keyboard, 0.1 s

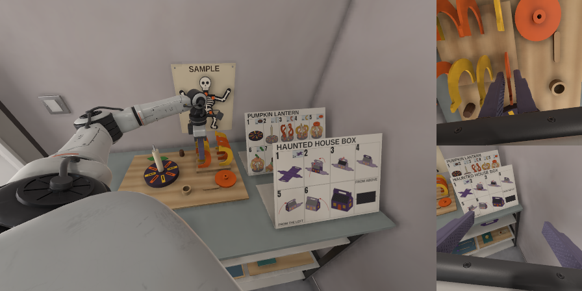R 416 24 -185, 20 57 80, 94 12 -32, 128. L -76 429 520, 1 100 -1, 15 -1 -99, 18. Base. Head 47 36. Camera 536, 0 58 81, 100 0 0

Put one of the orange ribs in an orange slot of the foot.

-
